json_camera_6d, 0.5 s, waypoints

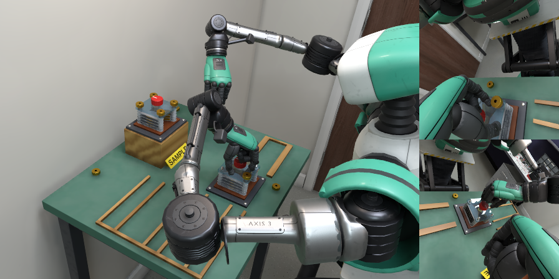R 32 -105 1114, -8 82 57, 15 57 -81, 0, tips 21 44 80, 18 48 125, 6 44 74, -10 40 66, -23 39 60. L 80 81 994, -7 82 56, -98 4 -19, 17, tips 15 -25 124, 15 -69 126, 6 -43 73, -10 -40 64, -22 -40 57. Base. Camera 709, 8 -82 -57
{"right": {"position": [0.032, -0.105, 1.114], "rotation": [0.986, -0.017, 0.168, 0.147, 0.573, -0.806], "gripper": 0.000, "thumb": [0.021, 0.044, 0.080], "index": [0.018, 0.048, 0.125], "middle": [0.006, 0.044, 0.074], "ring": [-0.010, 0.040, 0.066], "little": [-0.023, 0.039, 0.060]}, "left": {"position": [0.080, 0.081, 0.994], "rotation": [0.179, 0.565, -0.806, -0.981, 0.042, -0.188], "gripper": 0.017, "thumb": [0.015, -0.025, 0.124], "index": [0.015, -0.069, 0.126], "middle": [0.006, -0.043, 0.073], "ring": [-0.010, -0.040, 0.064], "little": [-0.022, -0.040, 0.057]}, "base": [0.000, 0.000, 0.000]}

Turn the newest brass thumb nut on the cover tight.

{"right": {"position": [0.032, -0.105, 1.113], "rotation": [0.986, -0.017, 0.168, 0.147, 0.573, -0.806], "gripper": 0.000, "thumb": [0.021, 0.044, 0.080], "index": [0.017, 0.048, 0.125], "middle": [0.006, 0.044, 0.074], "ring": [-0.010, 0.040, 0.066], "little": [-0.022, 0.039, 0.061]}, "left": {"position": [0.114, 0.099, 0.971], "rotation": [0.179, 0.567, -0.804, -0.981, 0.039, -0.191], "gripper": 0.016, "thumb": [0.016, -0.025, 0.124], "index": [0.015, -0.068, 0.125], "middle": [0.006, -0.043, 0.074], "ring": [-0.010, -0.040, 0.066], "little": [-0.021, -0.039, 0.059]}, "base": [0.000, 0.000, 0.000]}
